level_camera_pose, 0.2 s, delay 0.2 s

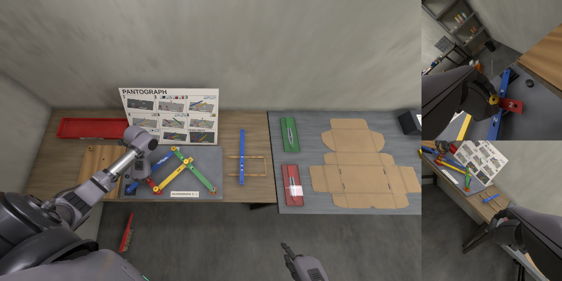R 274 772 -137, 0 100 0, -18 0 98, 0, tips 33 78 95, 26 110 121, 5 40 64, -11 37 59, -27 36 54. L -305 889 195, 1 100 0, 8 0 100, 17, tips 14 -31 124, 22 -64 125, 5 -60 125, -12 -42 57, -27 -39 52. Base. Head 35 68. Camera 939, 0 93 38, 100 0 0
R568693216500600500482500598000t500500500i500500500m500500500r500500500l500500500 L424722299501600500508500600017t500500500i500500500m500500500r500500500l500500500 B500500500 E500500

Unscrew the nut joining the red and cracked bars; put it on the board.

Rt500500499m500500501 L424722298501600500430500572001t505470488i499516494m500511495r500499499l500499499
